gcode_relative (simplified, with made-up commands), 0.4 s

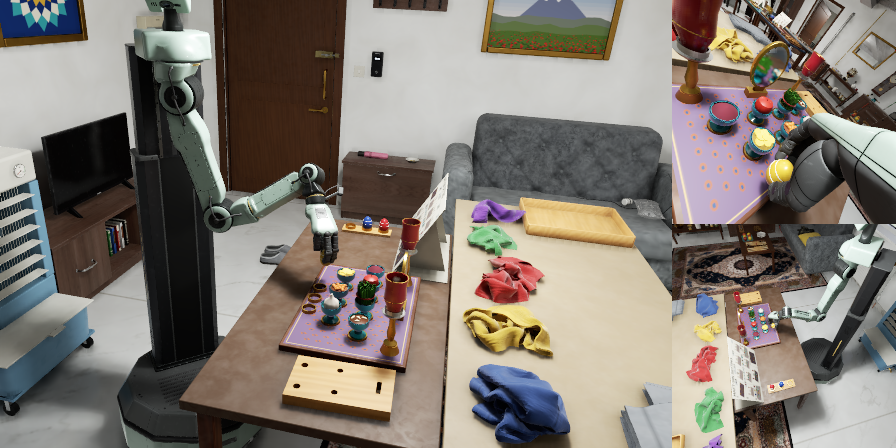R 423 342 894, -1 0 -100, 98 -21 -1, 31, tips 20 29 149, 31 79 150, 8 79 150, -13 52 67. Base. Camera 1737 -414 1642, -79 47 -39, 50 87 5

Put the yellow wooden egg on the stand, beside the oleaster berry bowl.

G91 G1 X69.8 Y-61.3 Z-11.4 A0.0 B0.1 C-2.1 S16.0
